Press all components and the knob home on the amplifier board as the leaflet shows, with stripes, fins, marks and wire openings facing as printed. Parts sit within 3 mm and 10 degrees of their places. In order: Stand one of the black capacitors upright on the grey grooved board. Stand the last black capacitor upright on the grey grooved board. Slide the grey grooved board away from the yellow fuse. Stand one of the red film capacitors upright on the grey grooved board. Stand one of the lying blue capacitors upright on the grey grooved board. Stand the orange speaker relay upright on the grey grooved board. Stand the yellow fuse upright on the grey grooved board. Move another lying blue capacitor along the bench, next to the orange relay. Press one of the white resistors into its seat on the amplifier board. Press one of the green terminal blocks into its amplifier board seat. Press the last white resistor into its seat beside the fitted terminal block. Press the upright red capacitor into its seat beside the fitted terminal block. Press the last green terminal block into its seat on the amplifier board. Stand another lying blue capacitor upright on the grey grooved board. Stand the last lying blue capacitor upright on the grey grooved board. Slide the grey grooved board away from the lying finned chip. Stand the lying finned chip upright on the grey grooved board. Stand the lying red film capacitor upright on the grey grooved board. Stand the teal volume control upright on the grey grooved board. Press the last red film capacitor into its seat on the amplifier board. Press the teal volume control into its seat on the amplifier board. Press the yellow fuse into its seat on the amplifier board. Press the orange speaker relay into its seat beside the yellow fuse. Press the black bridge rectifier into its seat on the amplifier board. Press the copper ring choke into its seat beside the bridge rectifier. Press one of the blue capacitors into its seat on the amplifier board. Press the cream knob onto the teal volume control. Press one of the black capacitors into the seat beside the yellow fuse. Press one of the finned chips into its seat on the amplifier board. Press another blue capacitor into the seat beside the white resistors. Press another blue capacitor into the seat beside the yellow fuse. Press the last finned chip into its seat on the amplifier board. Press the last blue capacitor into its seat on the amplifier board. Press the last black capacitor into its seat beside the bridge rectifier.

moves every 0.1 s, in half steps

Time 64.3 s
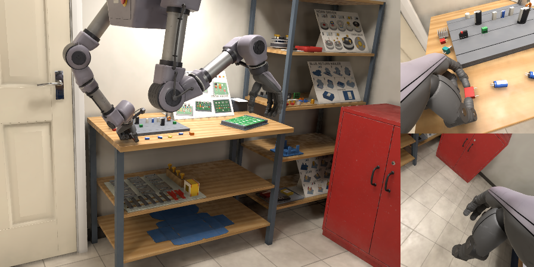C516 R556569579485598485585521549060t515509625i524584626m505584625r486585622l464584610e478554548 L431640700539591517555492417008t516470608i522438609m505456574r489460566l473462560e384537636

Lt500502500i500501500
Lt500500499i500502499m500500498r500500498l500500498
Lm500500497r500500497
Lt500497500i500502500m500500497r500500497l500500497
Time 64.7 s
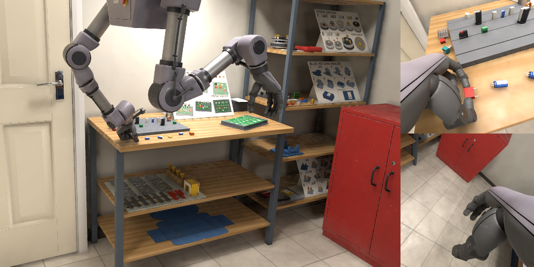C516 R556569579485598485585521549060t515509625i524584626m505584625r486585622l464584610e478554548 L431641701539591517555492417008t516471607i522440608m505456572r489460564l473462558e384537636

Lm500500497r500500497
Lm500500497r500500497l500500498
Lm500500497l500500498
L501500497i500503500m500500497r500499498
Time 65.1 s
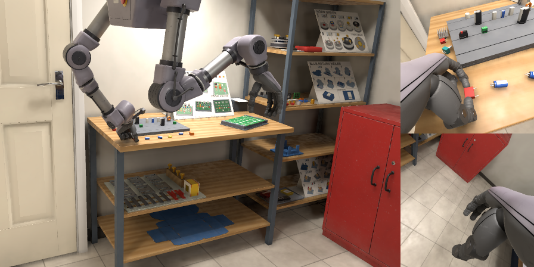C516 R556569579485598485585521549060t515509625i524584626m505584625r486585622l464584610e478554548 L431640700539591517555492417007t516470607i522440609m505456568r489460561l473462555e384537636

L501494497
L499482498499500498500r500499499l500499499
L498468501
L501458506502506503500
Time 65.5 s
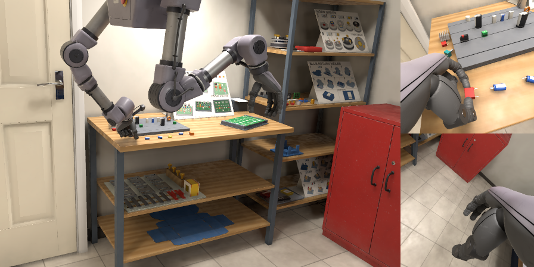C516 R556569579485598485585521549060t515509625i524584626m505584625r486585622l464584610e478554548 L431636700539591517555492417007t516470608i522440609m505456567r488459560l473461554e382536635

L509450511505516513500m500500501
L517456520511528522500r500500501
L520474530515538533500
L525488541520550542500
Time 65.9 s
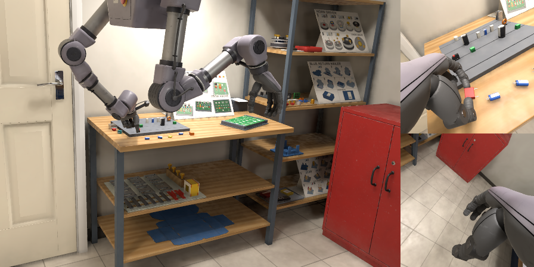C516 R556569579485598485585521549060t515509625i524584626m505584625r486585622l464584610e478554548 L433629704528595516539504408007t516470608i522440609m505456568r488459560l473461554e380534636

L530492550523556551500
L529490557526560559500
L529486557527558561500t500497499i500503499
L529482560530556561500t500496499m500500499r500500499
